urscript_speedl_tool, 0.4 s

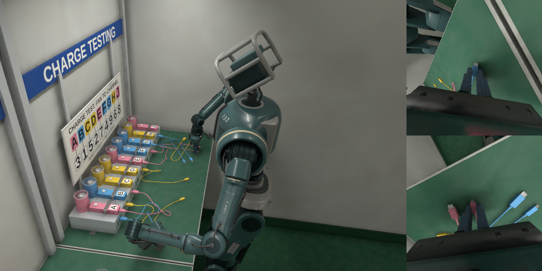R 23 1056 1508, 0 100 1, -28 1 -96, 11. L -103 1048 841, 43 78 46, -70 61 -38, 11. Base. Camera 1068, 3 53 85, 100 -6 0

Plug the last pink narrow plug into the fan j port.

speedl(in_tool([-0.053, -0.007, -0.110, 0.00, 0.00, 0.79]), a=5) # right
rq_move(255) # right
speedl(in_tool([-0.064, -0.041, -0.053, -0.36, 0.47, 0.51]), a=5) # left
rq_move(255) # left
set_base([0.000, 0.000, 0.000])
